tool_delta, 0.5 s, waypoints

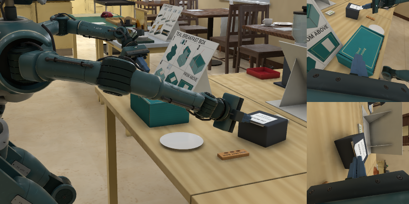R 300 452 1237, 73 40 56, 32 -92 24, 0. L -28 386 1637, 51 58 -64, -78 1 -62, 0. Base. Camera 543, 0 31 95, 100 0 0

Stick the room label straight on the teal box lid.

R500520491501500500499 L500500501500500500500 B500500500
